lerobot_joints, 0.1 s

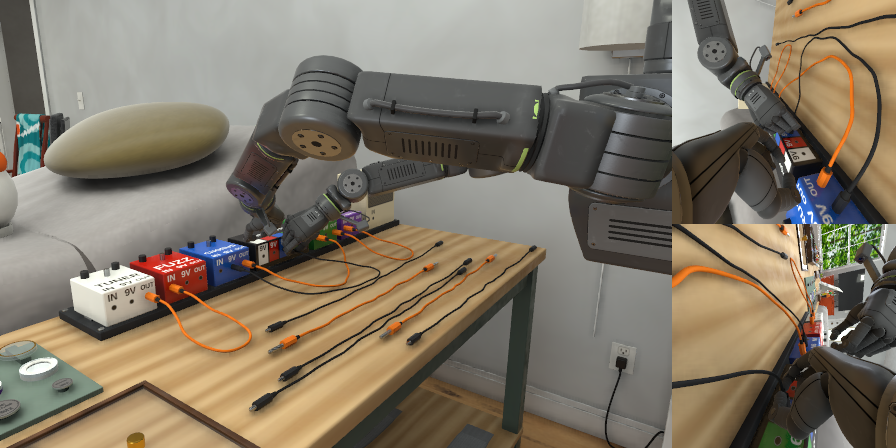R joints 79 10 -97 49 107 -27 -76, 706 17 802, 61 0 -79, 1 100 0, 0, tips 17 31 90, 17 45 91, 6 38 54, -9 35 49, -19 35 44. L joints 101 27 -130 66 -13 20 64, 701 125 861, 64 0 -77, 0 100 -1, 7, tips 15 -25 90, 15 -54 91, 6 -37 62, -8 -34 55, -18 -33 50. Torso joints 624. Base. Camera -16 791 1135, 59 -77 -25, -79 -61 -1
{"right_j1.pos": 78.6, "right_j2.pos": 10.3, "right_j3.pos": -96.8, "right_j4.pos": 48.7, "right_j5.pos": 106.6, "right_j6.pos": -26.8, "right_j7.pos": -76.5, "right_grip.pos": 0, "right_thumb_x.pos": 16.5, "right_thumb_y.pos": 30.6, "right_thumb_z.pos": 89.6, "right_index_x.pos": 16.6, "right_index_y.pos": 45.4, "right_index_z.pos": 90.9, "right_middle_x.pos": 5.7, "right_middle_y.pos": 37.7, "right_middle_z.pos": 54.5, "right_ring_x.pos": -8.9, "right_ring_y.pos": 35.2, "right_ring_z.pos": 48.5, "right_little_x.pos": -18.5, "right_little_y.pos": 35.0, "right_little_z.pos": 44.1, "left_j1.pos": 101.3, "left_j2.pos": 27.1, "left_j3.pos": -129.8, "left_j4.pos": 66.2, "left_j5.pos": -13.1, "left_j6.pos": 20.5, "left_j7.pos": 63.8, "left_grip.pos": 9, "left_thumb_x.pos": 14.9, "left_thumb_y.pos": -25.2, "left_thumb_z.pos": 90.4, "left_index_x.pos": 14.7, "left_index_y.pos": -53.7, "left_index_z.pos": 91.3, "left_middle_x.pos": 5.6, "left_middle_y.pos": -36.7, "left_middle_z.pos": 62.2, "left_ring_x.pos": -8.2, "left_ring_y.pos": -34.0, "left_ring_z.pos": 55.3, "left_little_x.pos": -17.6, "left_little_y.pos": -32.6, "left_little_z.pos": 49.9, "t1.pos": 624.4, "forward.pos": 0.0, "left.pos": 0.0, "turn_left.pos": 0.0}

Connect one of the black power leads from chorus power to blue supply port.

{"right_j1.pos": 80.3, "right_j2.pos": 11.6, "right_j3.pos": -100.7, "right_j4.pos": 52.1, "right_j5.pos": 106.7, "right_j6.pos": -24.2, "right_j7.pos": -72.9, "right_grip.pos": 0, "right_thumb_x.pos": 15.0, "right_thumb_y.pos": 35.4, "right_thumb_z.pos": 88.2, "right_index_x.pos": 16.8, "right_index_y.pos": 41.0, "right_index_z.pos": 89.7, "right_middle_x.pos": 5.7, "right_middle_y.pos": 37.8, "right_middle_z.pos": 54.5, "right_ring_x.pos": -9.0, "right_ring_y.pos": 35.2, "right_ring_z.pos": 48.4, "right_little_x.pos": -18.2, "right_little_y.pos": 35.1, "right_little_z.pos": 44.0, "left_j1.pos": 101.0, "left_j2.pos": 27.0, "left_j3.pos": -129.7, "left_j4.pos": 66.0, "left_j5.pos": -13.1, "left_j6.pos": 20.4, "left_j7.pos": 63.6, "left_grip.pos": 9, "left_thumb_x.pos": 14.2, "left_thumb_y.pos": -25.5, "left_thumb_z.pos": 90.4, "left_index_x.pos": 14.6, "left_index_y.pos": -53.3, "left_index_z.pos": 91.4, "left_middle_x.pos": 5.6, "left_middle_y.pos": -36.8, "left_middle_z.pos": 62.4, "left_ring_x.pos": -8.2, "left_ring_y.pos": -33.6, "left_ring_z.pos": 55.1, "left_little_x.pos": -17.9, "left_little_y.pos": -33.1, "left_little_z.pos": 49.4, "t1.pos": 626.2, "forward.pos": 0.3, "left.pos": 0.0, "turn_left.pos": 0.0}
